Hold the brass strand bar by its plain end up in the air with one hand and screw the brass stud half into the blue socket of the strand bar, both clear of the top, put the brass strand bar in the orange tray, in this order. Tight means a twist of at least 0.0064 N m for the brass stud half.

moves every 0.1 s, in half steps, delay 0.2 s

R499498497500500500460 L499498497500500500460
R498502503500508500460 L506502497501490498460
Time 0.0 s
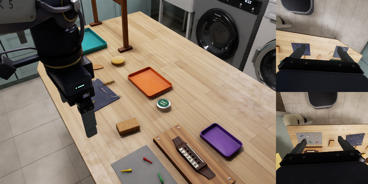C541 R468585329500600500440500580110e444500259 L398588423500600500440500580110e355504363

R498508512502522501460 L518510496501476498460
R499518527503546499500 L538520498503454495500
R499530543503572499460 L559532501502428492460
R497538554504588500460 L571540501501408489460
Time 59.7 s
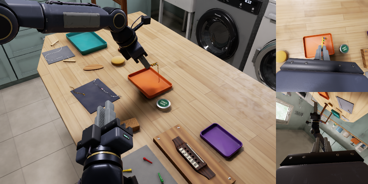C541 R481590342491500600422562493015e487533230 L508622424548586519537500407004e420547365

L492560509
L494542506
L495526504
L497510501
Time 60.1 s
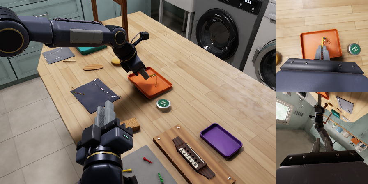C541 R481590342491500600422562493015e487533230 L507636426548586519537500407004e421557369

L498504499
hold
hold
hold
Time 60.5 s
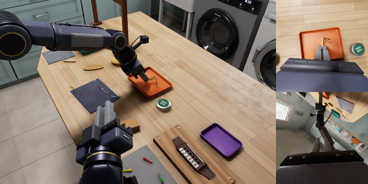C541 R481590342491500600422562493015e487533230 L507639427548586519537500407004e422559370

L497500498
L497504498
L498506499
L498508499
L497508501
L497508501
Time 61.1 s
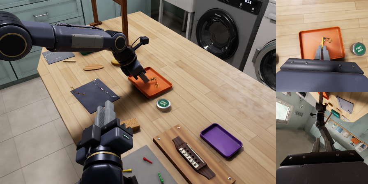C541 R481590342491500600422562493015e487533230 L507640427548586519537500407004e422560370

L498506499
L497506498
L497508498
L498508499
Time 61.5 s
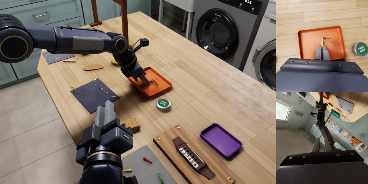C541 R481590342491500600422562493015e487533230 L507642427548586519537500407004e422562370

L497498498
hold
L498498499
hold
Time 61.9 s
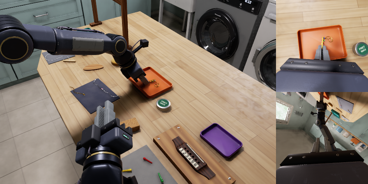C541 R480590342491500600422562493015e487533230 L507642427548585519537500407004e422562370

hold
hold
L498498499500500500510
hold
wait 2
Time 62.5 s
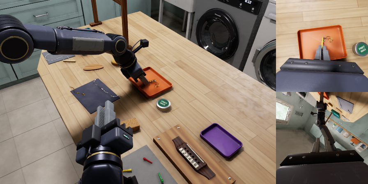C541 R481590342491500600422562493015e487533230 L507642427548586519537500407004e422562370

hold
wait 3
L497496498
L497490498
L497478498
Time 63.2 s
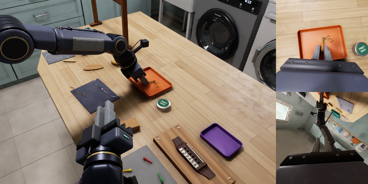C541 R481590342491500600422562493015e487533230 L507642427548586519537500407014e422562370

L488462493
L477444487
L466426479
L457418474
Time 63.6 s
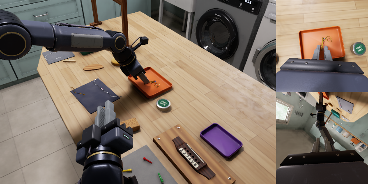C541 R481590342491500600422562493015e487533230 L506638426548586519537500407014e421558369

L454420472
L456426473
L466444479
L476464486
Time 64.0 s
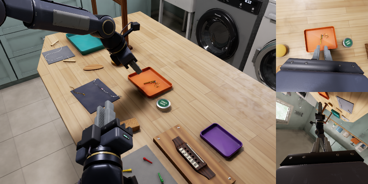C541 R480590342491499600422562493015e487533230 L498622421548585519537500407014e415537365

L488482493
hold
hold
hold
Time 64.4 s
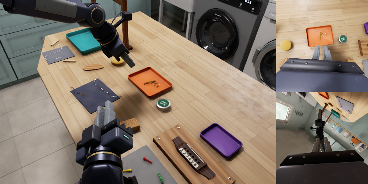C541 R481590342491500600422562493015e487533230 L493613418548586519537500407014e410528362

hold
hold
hold
hold
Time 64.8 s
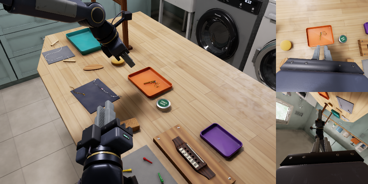C541 R481590342491500600422562493015e487533230 L493613418548586519537500407014e410528362

hold
hold
hold
hold
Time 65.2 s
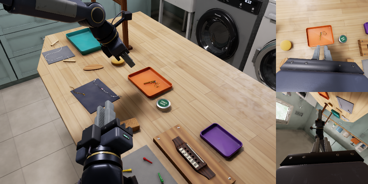C541 R481590342491500600422562493015e487533230 L493613418548586519537500407014e410528362

done
